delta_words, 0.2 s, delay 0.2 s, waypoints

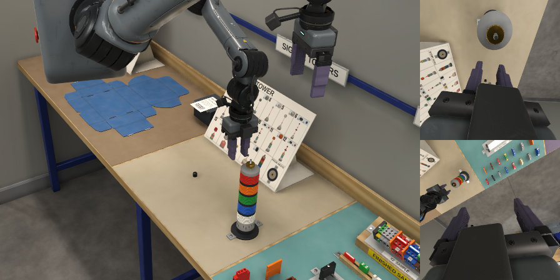R 221 516 1017, 0 100 0, 27 0 -96, 94. L 108 903 1297, 0 100 0, -89 0 -45, 31. Base. Camera 1160, 2 55 83, 100 -3 0

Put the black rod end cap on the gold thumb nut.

R right 0 tipaway 0 L left 39 down 65 away 66 ccw 14 B500500499
